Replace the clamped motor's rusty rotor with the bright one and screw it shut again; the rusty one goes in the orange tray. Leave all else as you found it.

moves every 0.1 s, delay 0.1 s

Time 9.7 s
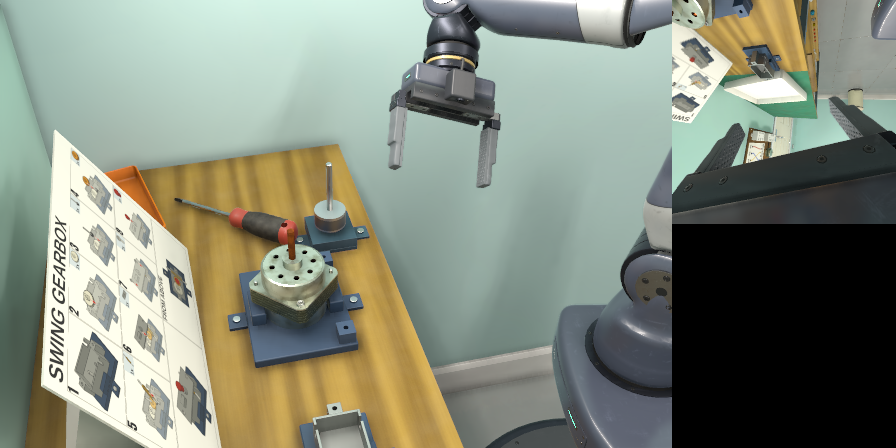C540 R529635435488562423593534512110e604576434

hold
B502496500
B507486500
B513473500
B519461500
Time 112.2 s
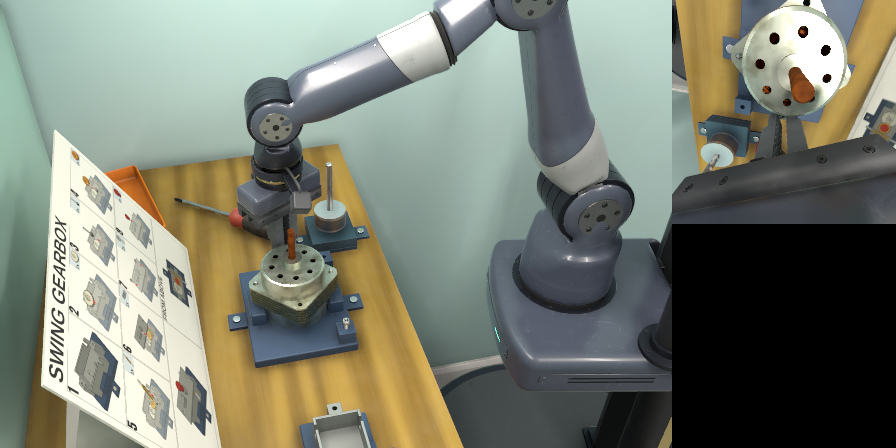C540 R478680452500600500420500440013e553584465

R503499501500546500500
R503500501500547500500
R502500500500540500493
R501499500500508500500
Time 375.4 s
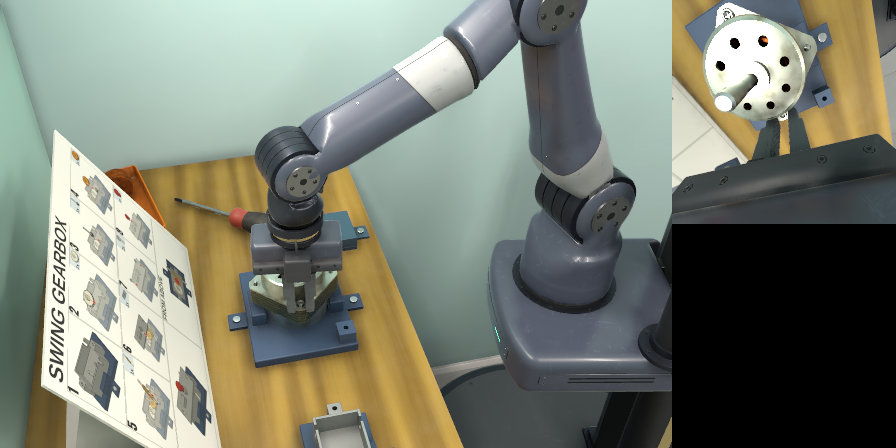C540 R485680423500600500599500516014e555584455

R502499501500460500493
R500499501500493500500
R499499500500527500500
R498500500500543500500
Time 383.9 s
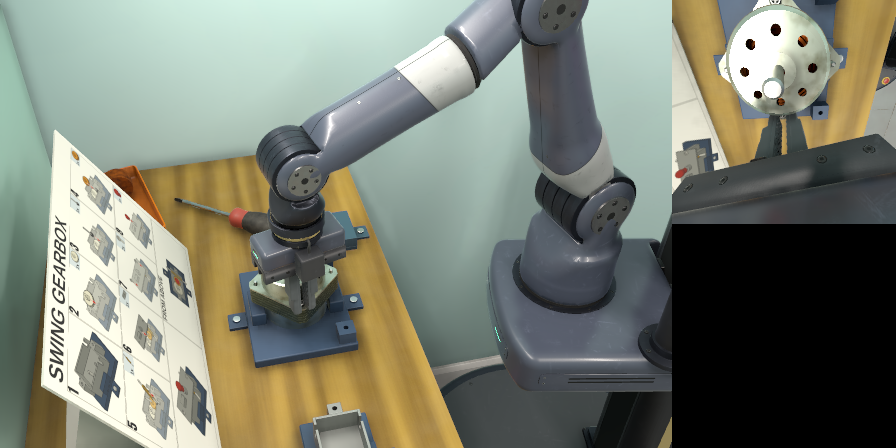C540 R486680423500600500592500538009e555584455

R498500501500547501500
R499500501500541500510
R501500501500509500504
R502500501500474500500
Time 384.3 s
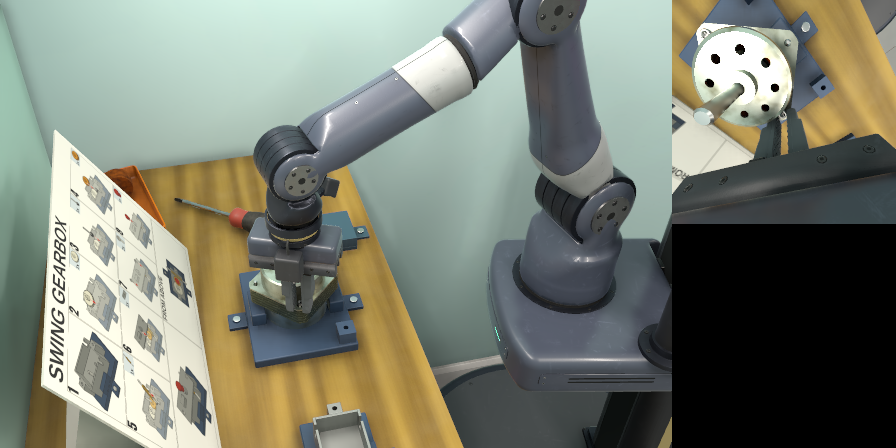C540 R485680423500600500598500480015e554585455

R503499501500457500500
R503499501500454500500
R502499501500453500500
R502499502500460500493
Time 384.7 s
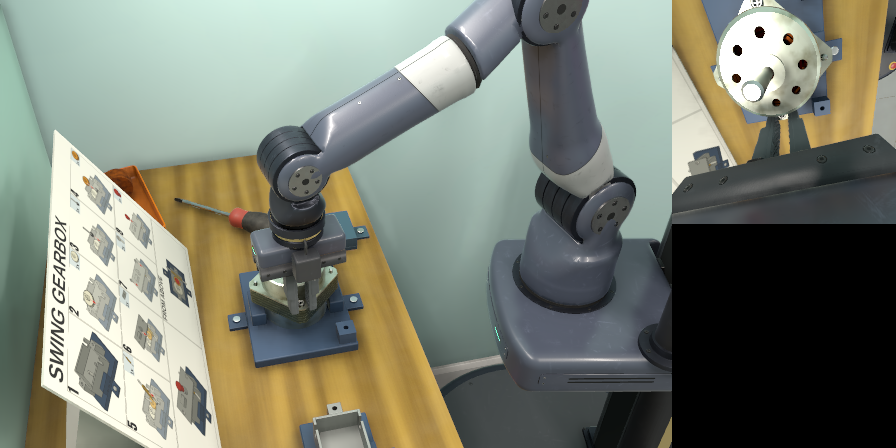C540 R486680423500600500591500541014e555584455

R501499501500493500500
R499499500500527500500
R498500500500543500500
R498500500500546500497
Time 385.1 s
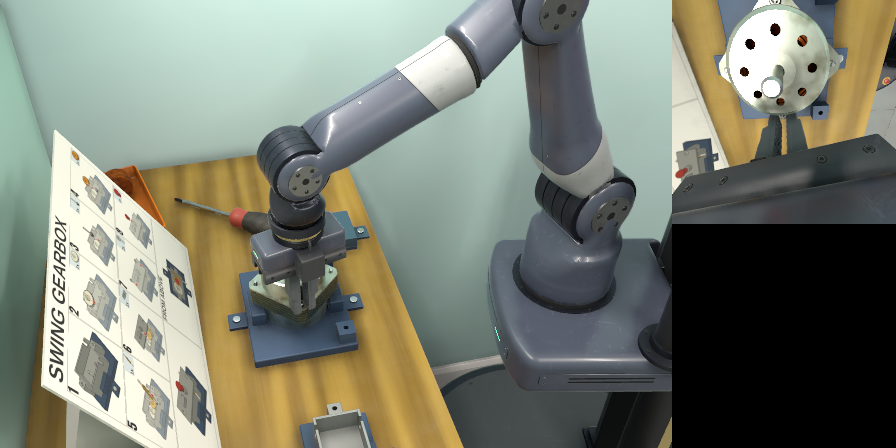C540 R486680423500600500592500538009e555584455

R498500501500547500500
R499500501500544501500
R500500501500528501500
R501500501500511500500
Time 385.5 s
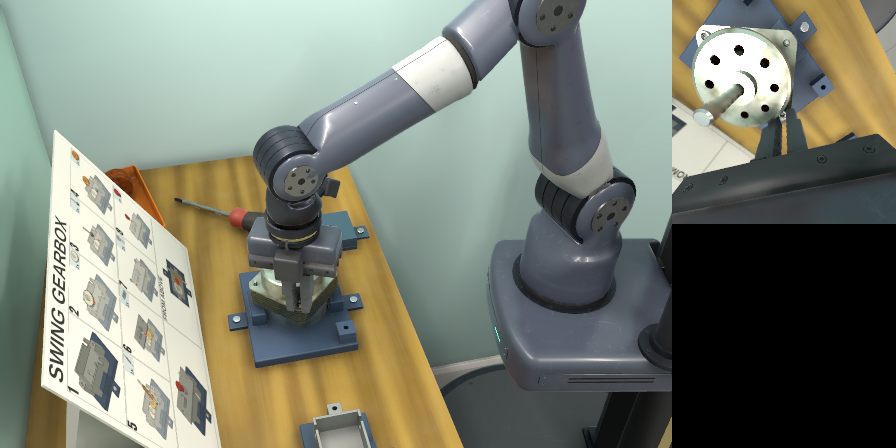C540 R485680423500600500597500475009e554585455

R501500501500502500497
hold
R501500501500496500504
R502500501500480500500
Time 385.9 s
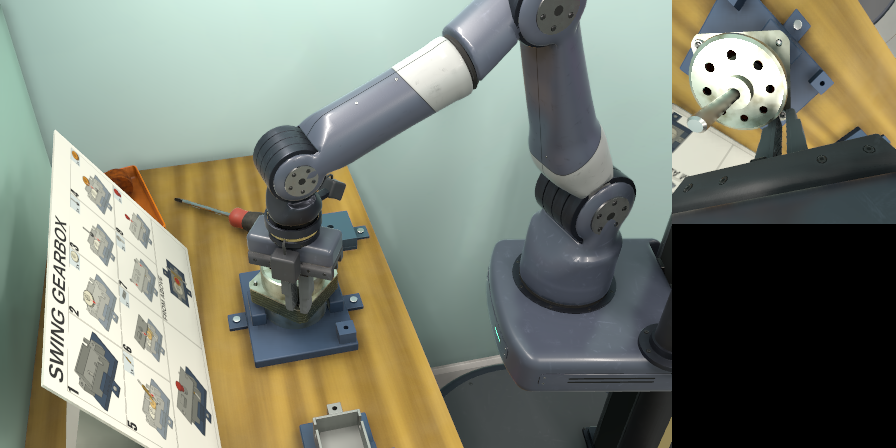C540 R485680423500600500596500471009e554585455

R502500501500463500500
R502499501500455499500
R502499501500454499500
R503499501499454500500
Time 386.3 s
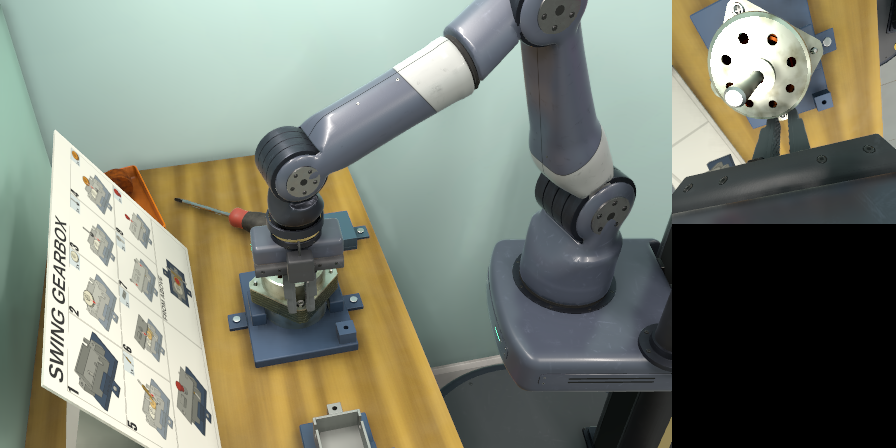C540 R485680423500600501597500525013e555584455

R503499501499460500493
R501499501500493500500
R499499500500526500500
R498499500500543500500
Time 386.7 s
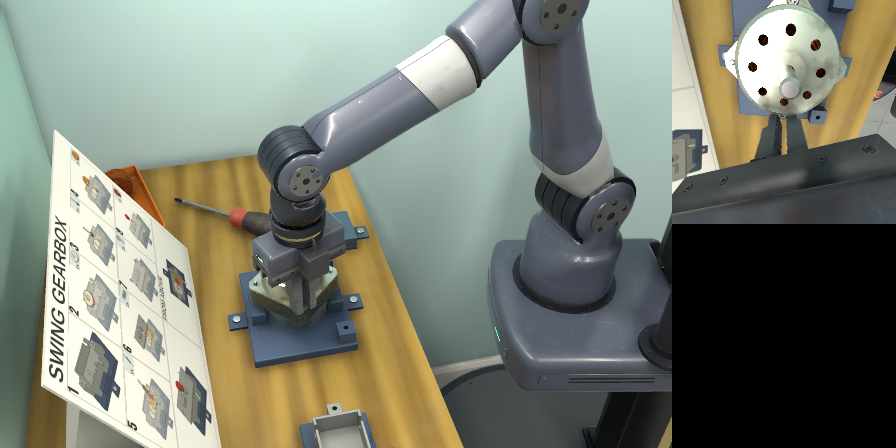C540 R486680423500600500585500552009e555584455

R498500501500547500500
R498500501500547501500
R499500501500540501510
R501500500500509500504
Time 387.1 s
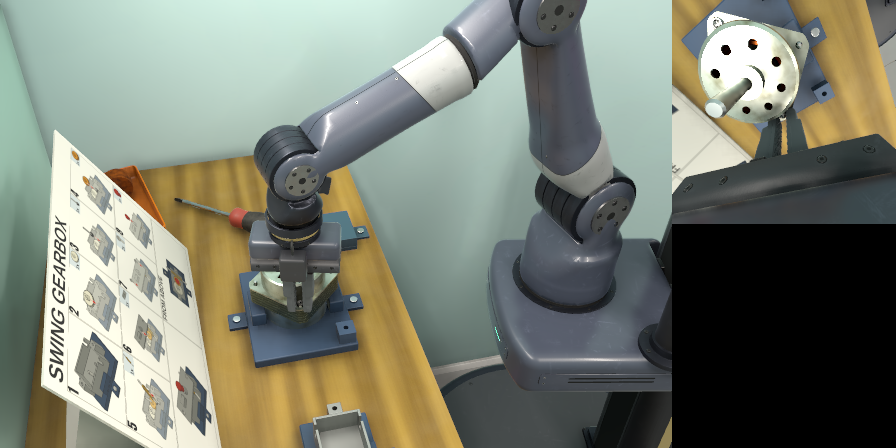C540 R485680423500600500599500488010e554584455

R502500501500474500500
R502499501500456500500
R503499501500454500500
R503499501500454500500
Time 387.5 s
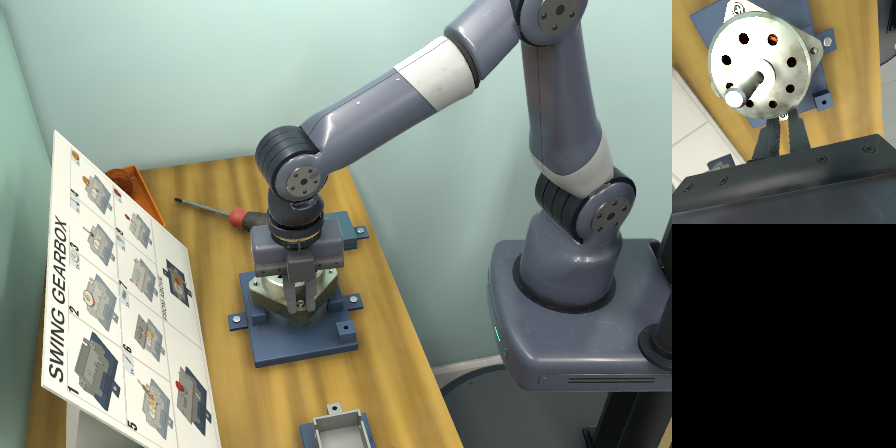C540 R485680423500600500597500525014e555584455

R502499502500460500493
R500499501500493500500
R499499500500527500500
R499500500500543500500
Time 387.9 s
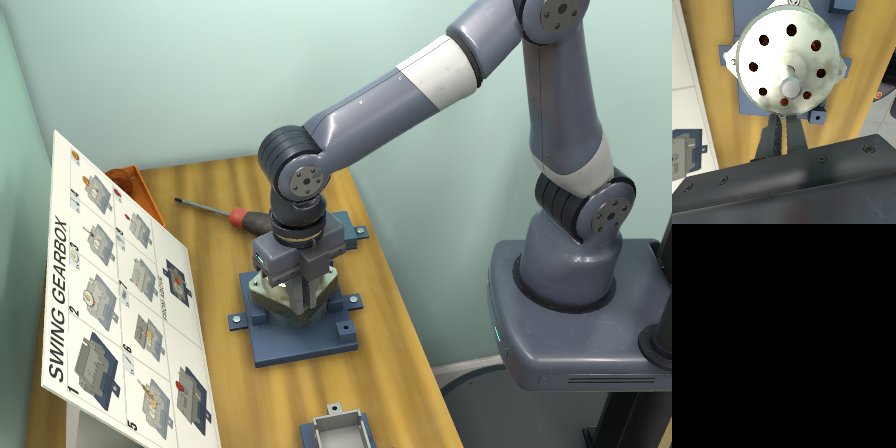C540 R486680423500600500585500553009e555584455

R498500500500547500497
R498500501500547500500
R499500501500545501500
R500500501500527501500
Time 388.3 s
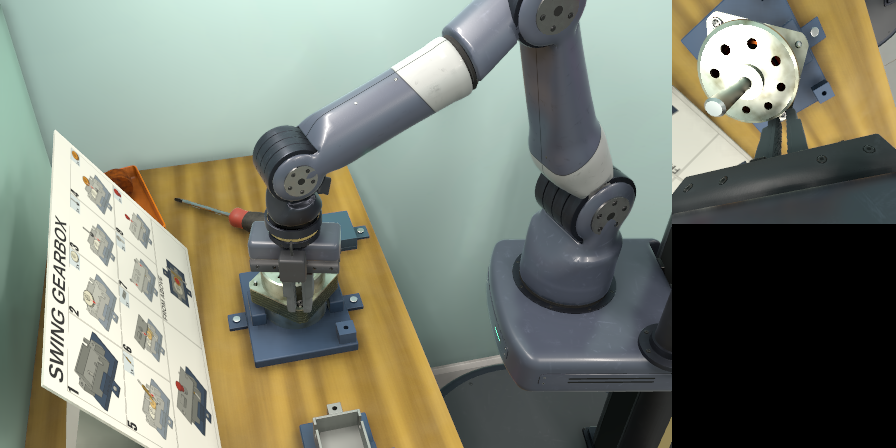C540 R485680423500600500599500487009e554585455

R501500501500510500500
R501500501
hold
R501500501500497500504
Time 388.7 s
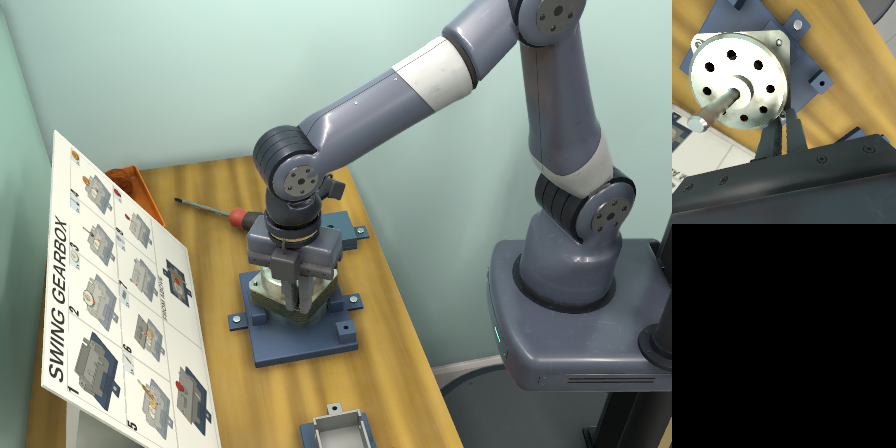C540 R485680423500600500596500471009e554585455

R502500501500481500500
R502500501500463500500
R502499501500455500500
R503499501500454500500
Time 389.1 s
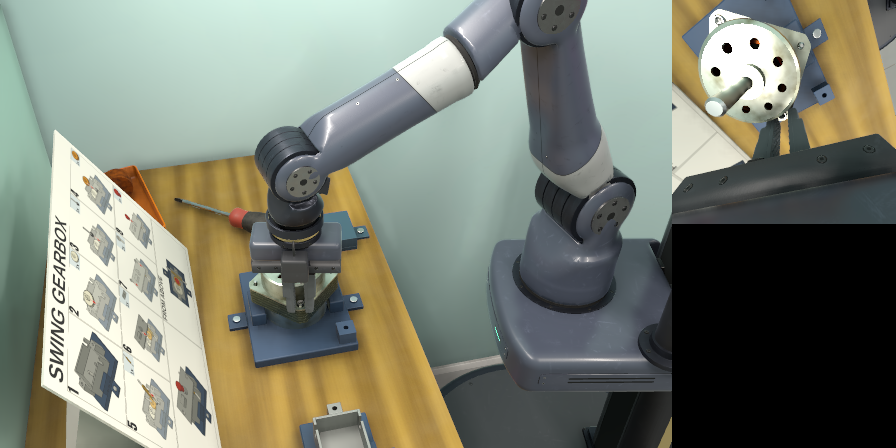C540 R485680423500600500600500507013e555584455

R503499501500453499500
R502499501500460499493
R500499501499493500500
R499499500499527501500
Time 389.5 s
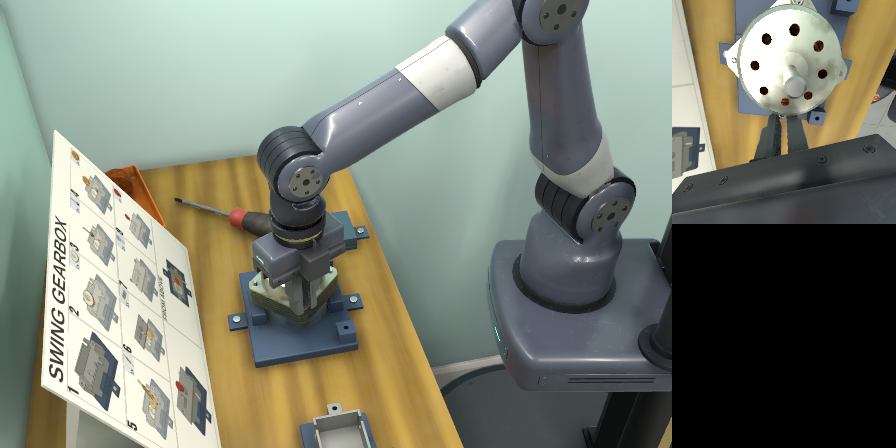C540 R486680423500600501579500562010e555584455

R498500500500543500500
R498500501500546500500
R498500501500547500500
R499500501500544500500
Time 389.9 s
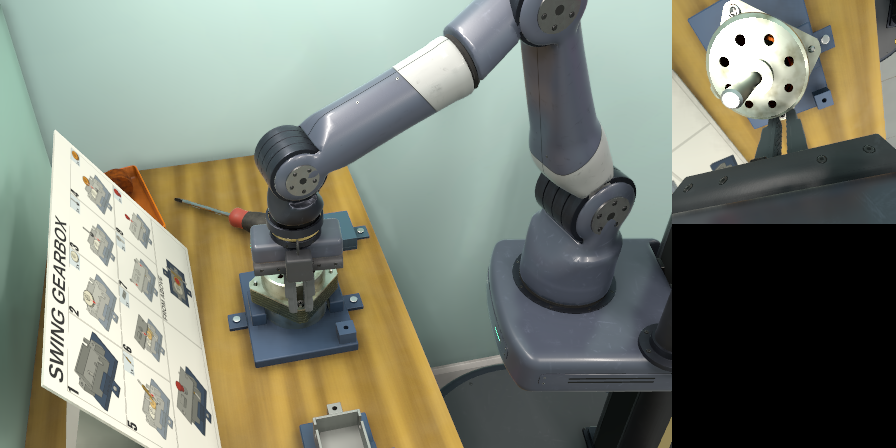C540 R485680423500600500600500504010e555584455

R500500501501528500500
R501500501501510501504
hold
hold
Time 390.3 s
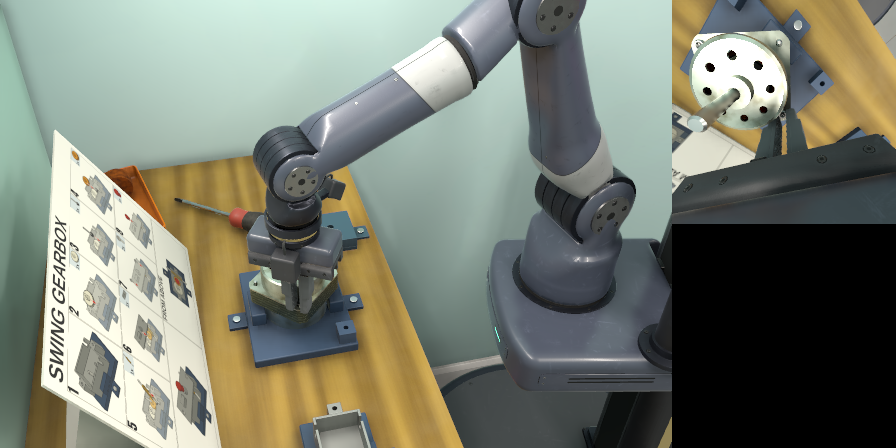C540 R485680423499600501596501471009e554585455

hold
hold
R502500500499480499510
R503500500499461499504
R502499501500455500500
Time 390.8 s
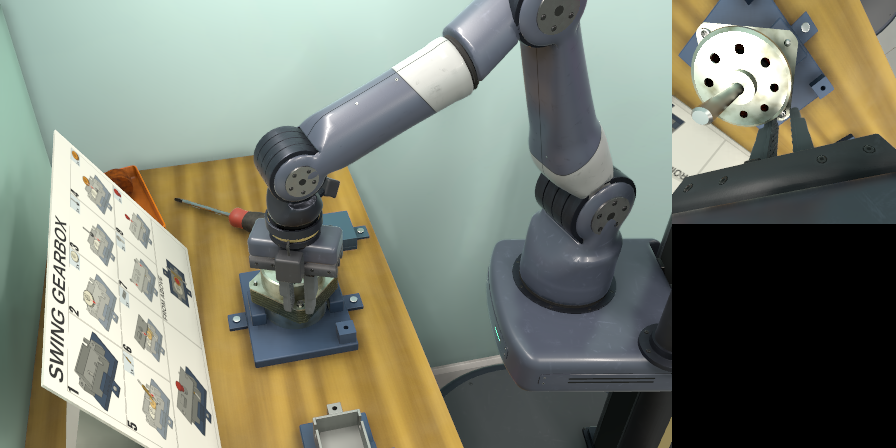C540 R485680423500600500600500490019e554585455

R502499501500453500500
R503499502500453500500
R502499502500460500493
R501499501500492500500
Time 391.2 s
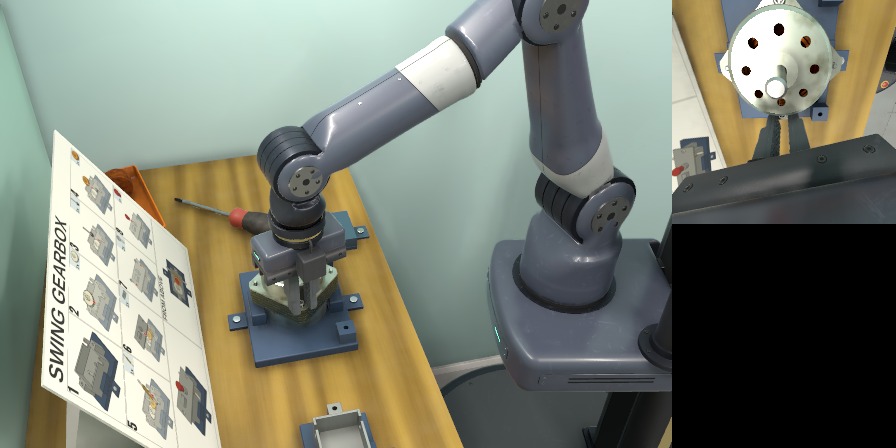C540 R486680423500600500583500556011e555584455

R499499500500527500500
R499499500500543500500
R498500500500547500500
R498500501500547501500
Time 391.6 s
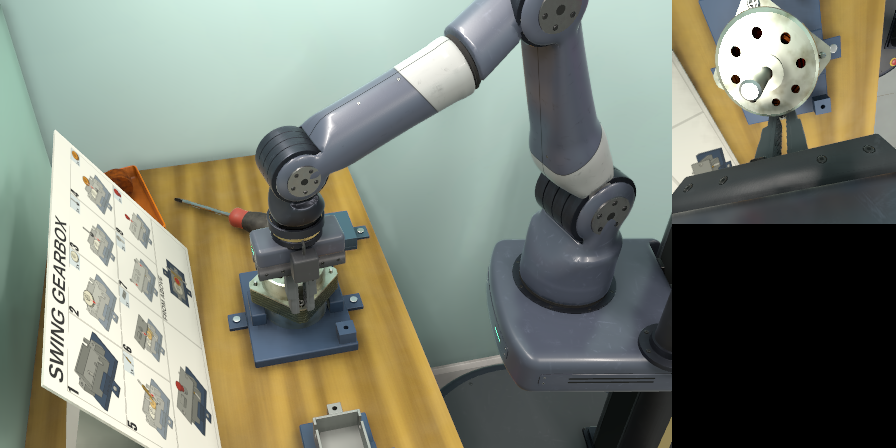C540 R485680423500600500598500522009e555584455

R499500501500541501510
R501500501500509500504
R502500501500474500500
R502499501499457500500
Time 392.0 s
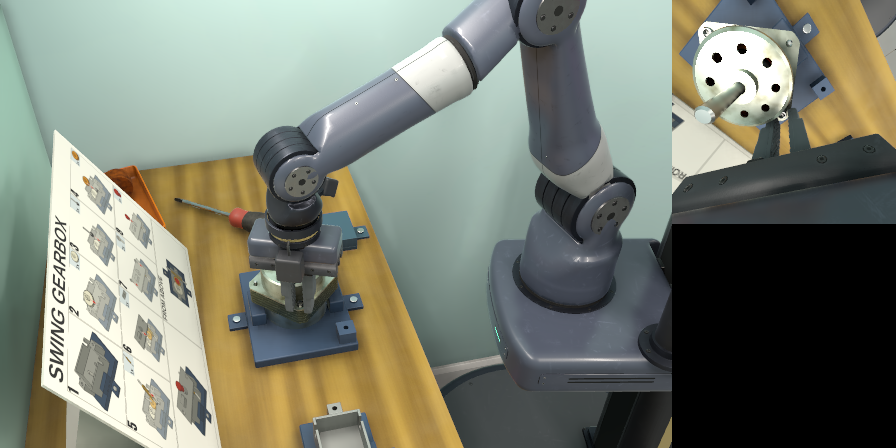C540 R485680423500600500600500490014e554585455

R503499501499453500500
R503499501500453500500
R502499501500460500493
R501499501500491500500
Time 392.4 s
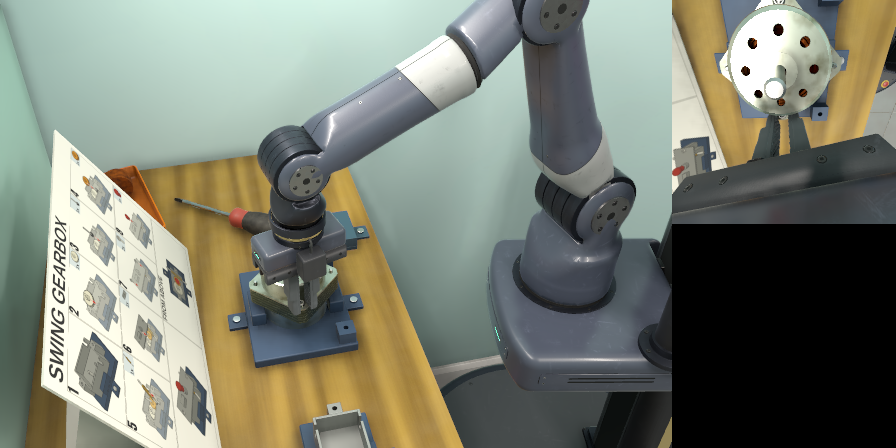C540 R486680423500600500583500555011e555584455

R499500501500527500500
R498500500500544500500
R498500500500547500497
R499500501500546500500
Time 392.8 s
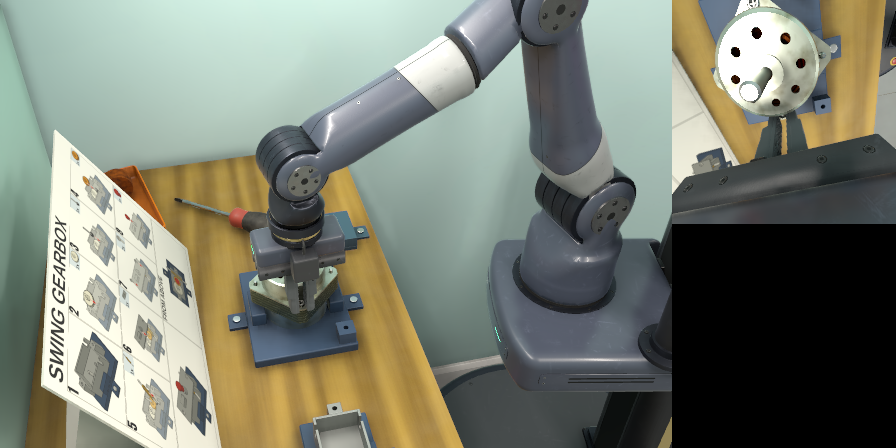C540 R485680423500600500598500522009e555584455

R499500501500544501500
R500500501500528500500
hold
R501500501500501500497
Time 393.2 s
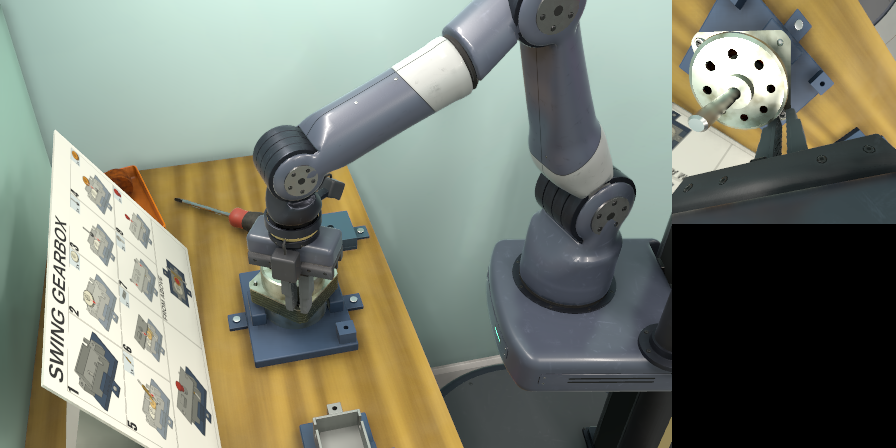C540 R485680423500600500596500471009e554585455

hold
R501500501500497500504
R502500501500481500500
R503500501500463500500
R502499501500454500500
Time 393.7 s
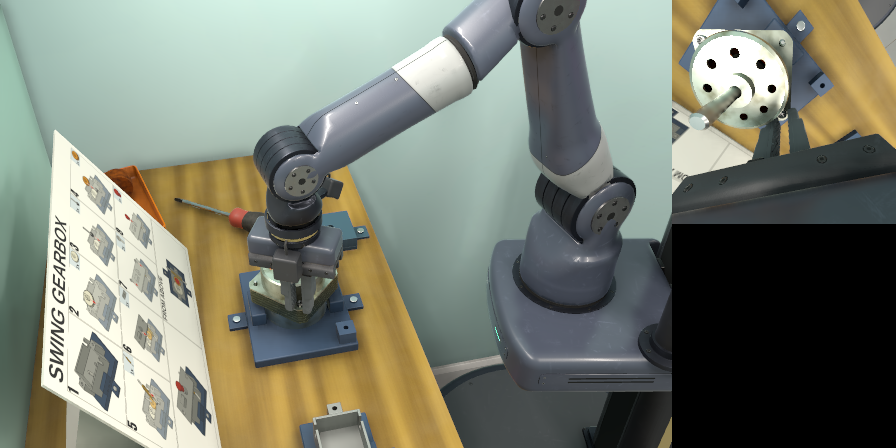C540 R485680423500600500598500482013e554585455

R502499501500454500500
R502499501500454499500
R502499501500461499493
R501499501500492500500
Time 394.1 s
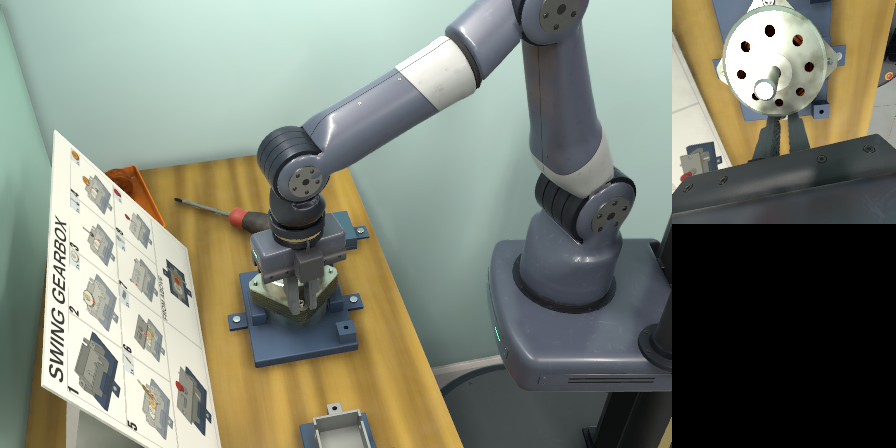C540 R486680423500600500587500549013e555584455

R500499500500527501500
R499499500500544501500
R498500500500547500500
R498500501500547500500
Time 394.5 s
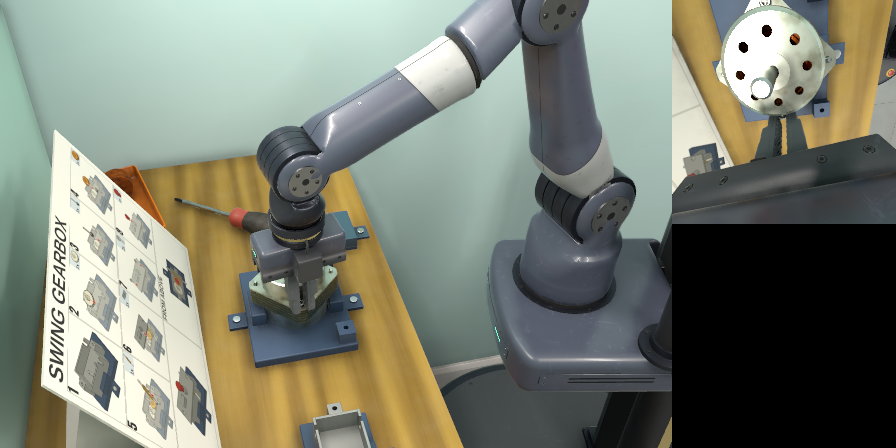C540 R486680423500600501595500530009e555584455

R499500501500540501510
R501500501500509501504
R502500501499474500500
R502499501499457499500
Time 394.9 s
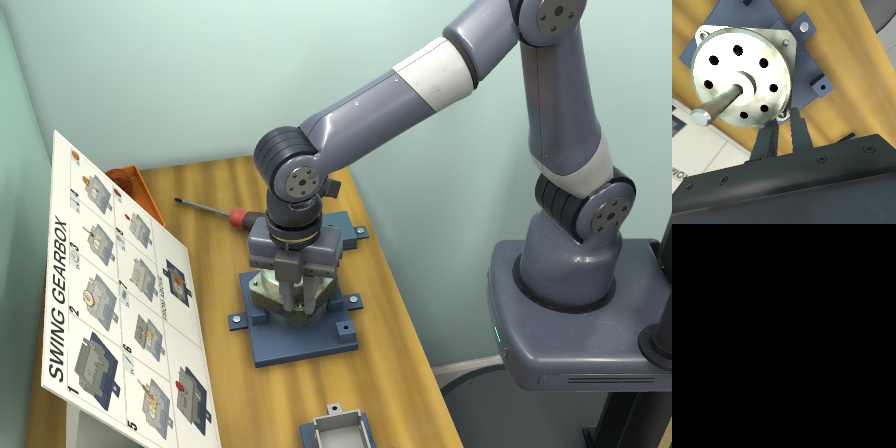C540 R485680423500600501599500484014e554585455

R502499501500454500500
R503499501500453500500
R503499502500460500493
R501499501500493500500
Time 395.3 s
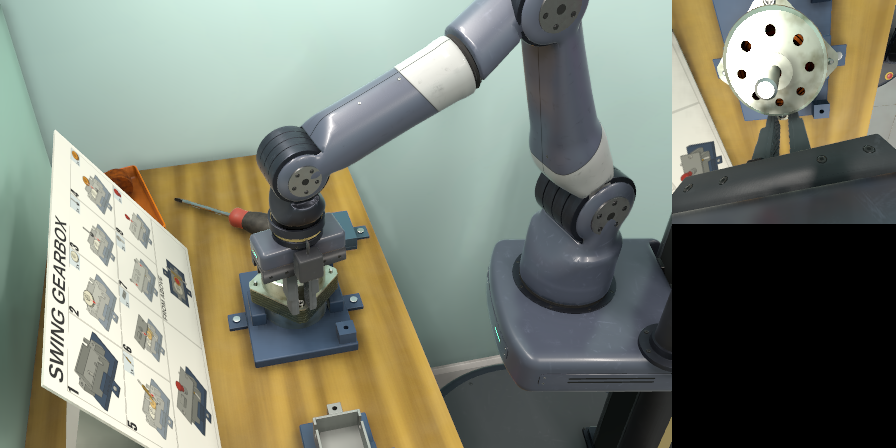C540 R486680423500600500587500549014e555584455

R499499500500527500500
R499500500500543500500
R498500500500547500497
R498500501500546500500
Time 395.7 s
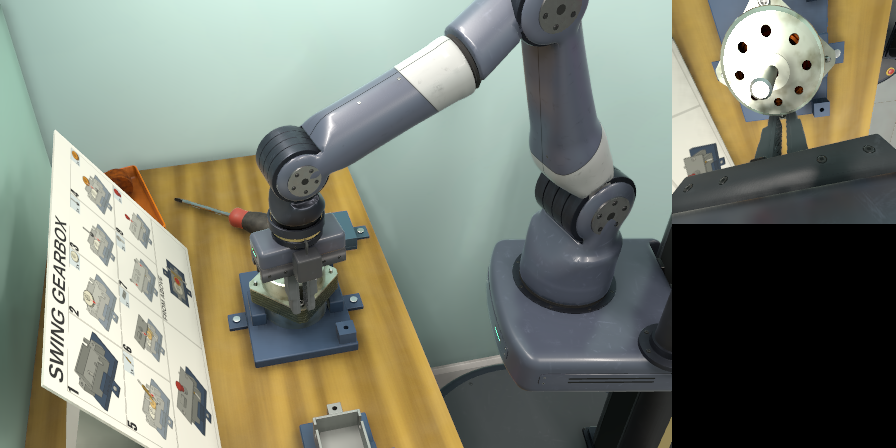C540 R486680423500600500596500529009e555584455

R499500501500544501500
R500500501500527501500
hold
R501500501500502500500
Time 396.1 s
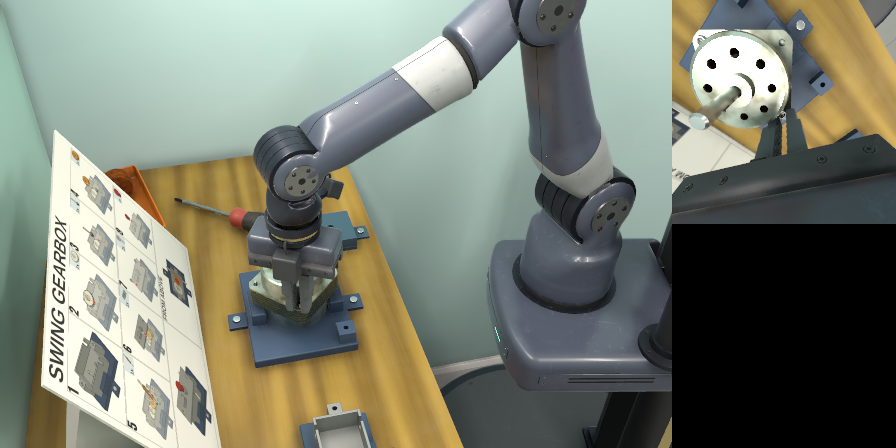C540 R485680423500600500596500473009e554585455

hold
hold
R502500501500480499504
R503500501500461499500
